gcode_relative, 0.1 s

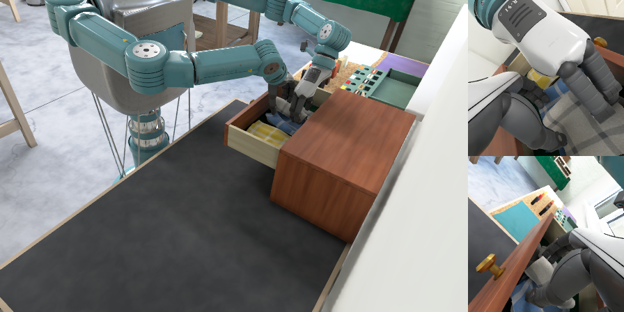R 539 101 151, 10 8 -99, -4 100 7, 59, tips 15 10 124, 21 83 125, 4 84 125. L 613 104 153, 5 8 -100, -3 100 8, 58, tips 15 -10 125, 21 -83 125, 4 -83 125. Base. Camera 926 -669 687, -43 61 -67, 78 62 6

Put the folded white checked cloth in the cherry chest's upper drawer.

T1 G91 G1 X-0.2 Y-1.0 Z0.0 A-0.2 B0.0 C0.0 S58.7
T2 G91 G1 X-0.1 Y-1.3 Z-0.2 A-0.2 B0.0 C0.0 S58.8
